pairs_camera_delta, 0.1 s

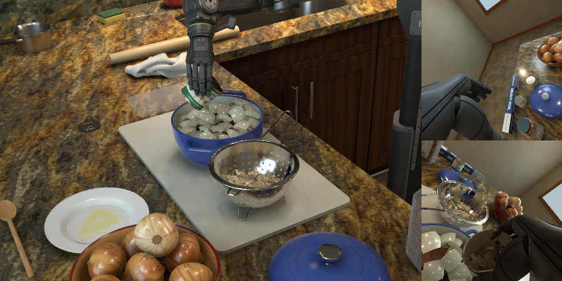R -8 -131 1517, 4 91 42, -3 42 -91, 60, tips 12 5 105, 17 78 106, 3 78 105, -11 77 102, -23 76 91. L 379 -339 1078, 6 85 52, 30 -51 80, 81, tips 13 10 103, 18 -89 104, 3 -90 105, -11 -90 102, -24 -88 86. Camera 890, -5 -85 -52

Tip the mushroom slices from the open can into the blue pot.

R: position x=+4 y=+5 z=+0 rotation rx=-1.3 ry=-9.6 rz=+8.2 grip=-15 thumb thumb_x=+0 thumb_y=+31 thumb_z=-5 index index_x=+0 index_y=-13 index_z=+1 middle middle_x=+0 middle_y=-9 middle_z=-1 ring ring_x=+1 ring_y=-6 ring_z=+0 | L: rotation rx=+0.0 ry=+0.0 rz=+0.1
